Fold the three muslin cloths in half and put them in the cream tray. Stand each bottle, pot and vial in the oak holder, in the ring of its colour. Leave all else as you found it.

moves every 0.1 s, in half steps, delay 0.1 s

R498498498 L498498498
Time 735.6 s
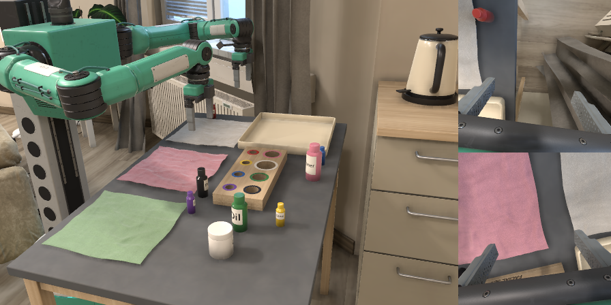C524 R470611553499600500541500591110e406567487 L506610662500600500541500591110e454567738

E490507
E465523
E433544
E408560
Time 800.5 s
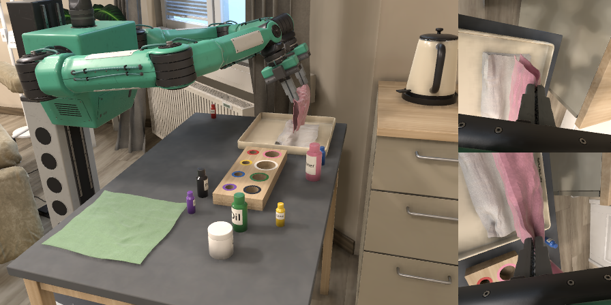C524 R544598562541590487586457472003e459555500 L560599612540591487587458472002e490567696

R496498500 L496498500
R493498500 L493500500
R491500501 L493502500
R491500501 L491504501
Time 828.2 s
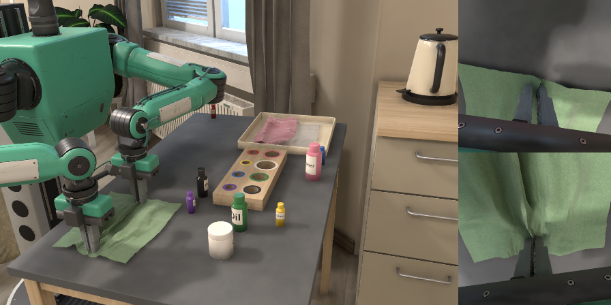C524 R418639433500600501595501468003e336570391 L435639483500600500594500467007e477585565

R499482503 L499484503
R499480503 L499480503
R498478501 L499476503
R498474501 L498474501
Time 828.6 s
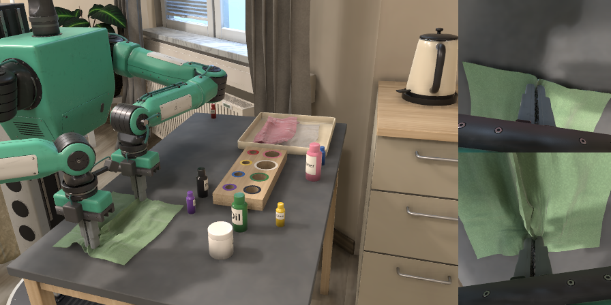C524 R418636433500600501595500467003e336569391 L435637483500600500594500467002e478583565

R499470503 L498472501
R499468503497502499500 L499468503
R499466503 L499466503
R499462503 L499464503
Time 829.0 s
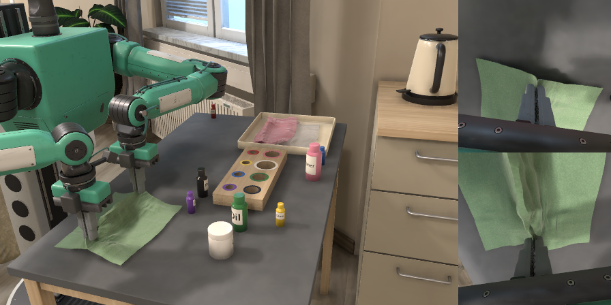C524 R418630433500600500594500467003e335568391 L435631483500600500594500467002e478580565

R499460503 L499460503
R498458501 L499458503
R499458503 L498458501
R499458503 L498458501
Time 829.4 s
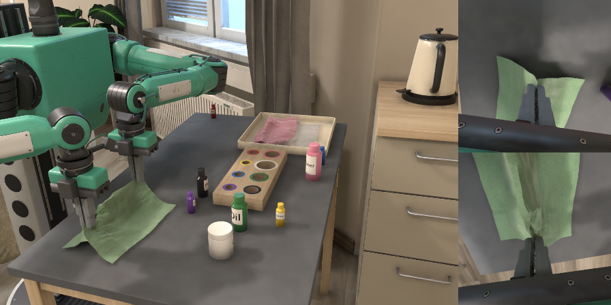C524 R418622433500600499594500467003e335567391 L435623483500600500594500467002e478576564

R499460503 L499458503
R498460504 L499460503
R499458503 L499460503
R499460503 L499462503
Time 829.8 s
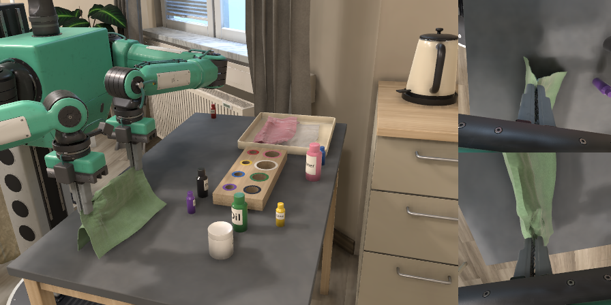C524 R417613433500600499594500467003e336566391 L435614483500600500594500467002e478572564

R499464503 L498464501e498472494
R499468503e506496498 L498468501e501468497
R499470503e506490498 L499470503e498466501
R498472501 L499472503e500466500
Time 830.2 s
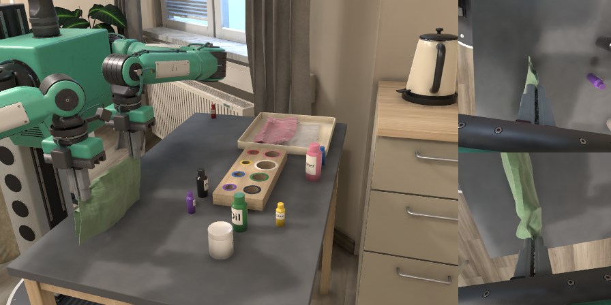C524 R417606434500600500594500467003e337566391 L435607483500600500594500467002e478566563

R499476503e506498498 L498476504e499468503
R499478503 L499480503e499474503
R499482503 L499484503e499490498
R499484503e504494500 L498482501e499492498
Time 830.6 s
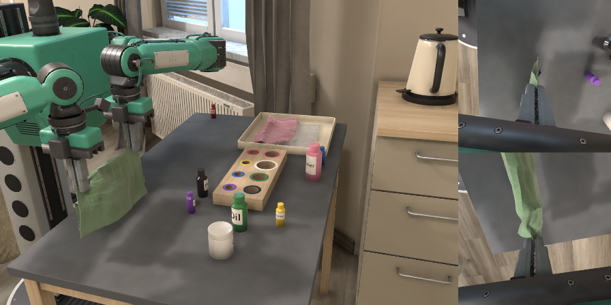C524 R417601434500600499594500467003e338565390 L435602483500600500594500467002e478560564

R498490504 L498488504
R497494502 L499494503
R500492500
R499496503
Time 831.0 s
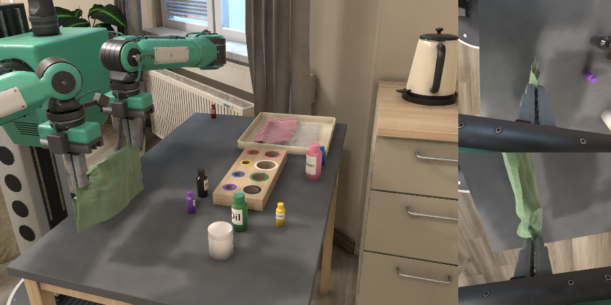C524 R417599434500600500594500467003e338564390 L435599483500600500594500467002e478558564

L498498504
hold
hold
hold
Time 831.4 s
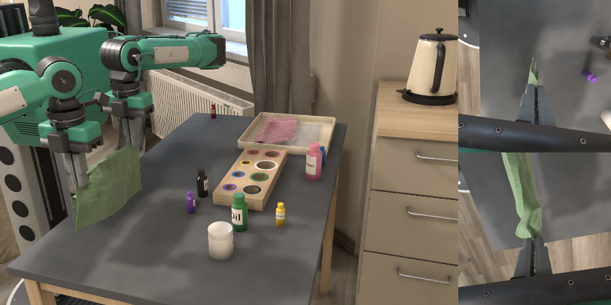C524 R418598434500600500594500467003e338564390 L435599483500600500594500467002e478558564

hold
hold
hold
hold
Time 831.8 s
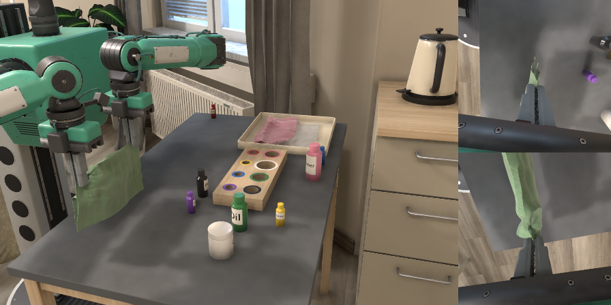C524 R418599434500600499594500467003e338564390 L435599483500600500594500467002e478558564

hold
hold
hold
hold
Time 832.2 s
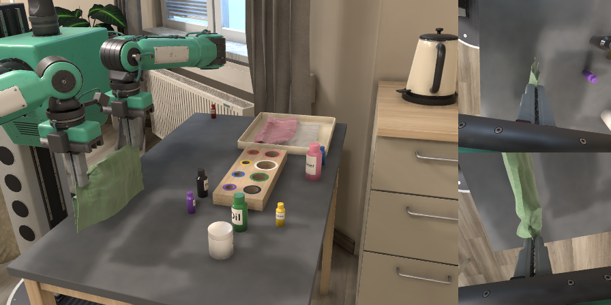C524 R418599434500600499594500467003e338564390 L435599483500600500594500467002e478558564

hold
hold
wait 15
B500502500
B500511500
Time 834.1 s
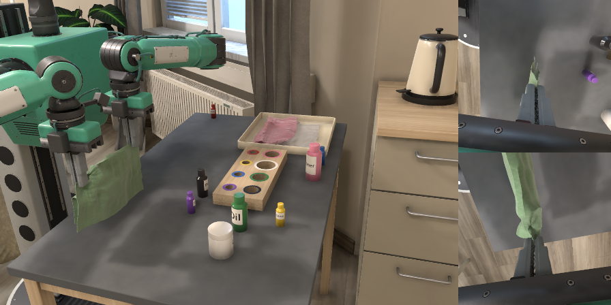C524 R418599434500600500594500467003e338564390 L435599483500600500594500467002e478558564

B500525500
B500539500
B500550500
B500557500
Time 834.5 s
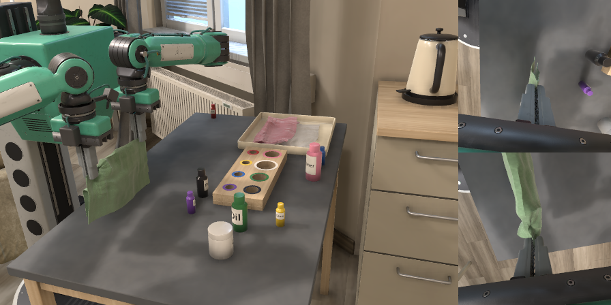C524 R421599445500600500594500467003e342564399 L438599494500600500594500467002e481558573

B500558500
B500553500
B500544500
B500531500
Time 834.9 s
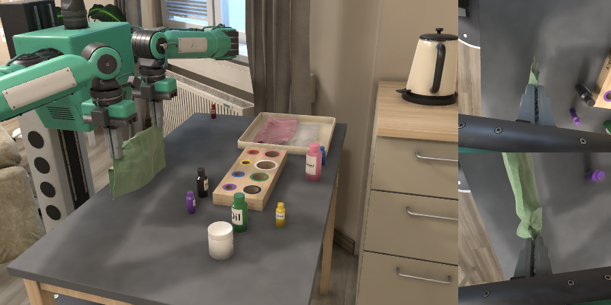C524 R428598468500600499594500467003e348564422 L446599517500600500594500467002e488558595

B500516500
hold
hold
hold
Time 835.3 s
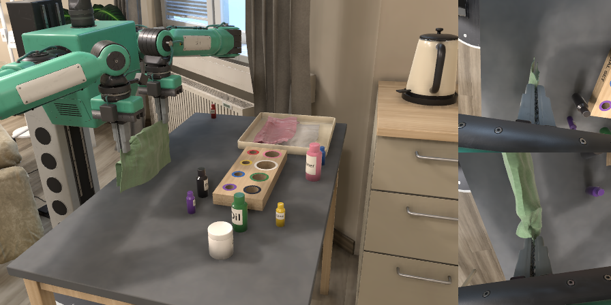C524 R430599473500600499594500467003e351564430 L447599522500600500594500467002e491558603

hold
hold
hold
hold
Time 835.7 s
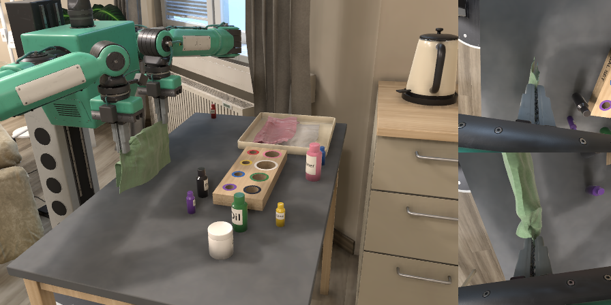C524 R430598473500600499594500467003e351564430 L447599523500600500594500467002e491558603

hold
hold
hold
R500498504 L500498504
R500498507 L500498507
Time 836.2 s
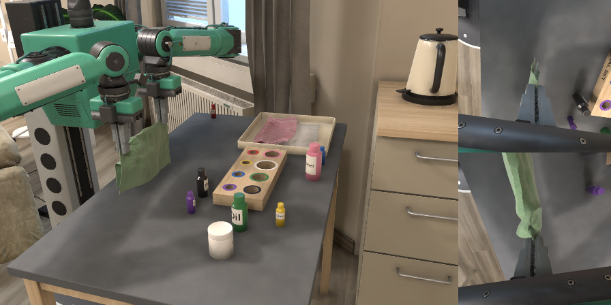C524 R430599473500600499594500467003e351564430 L447599522500600500594500467002e491558603

R502496511 L502498511
R504496514 L504496514
R507496519 L507496519
R508496523 L508496523
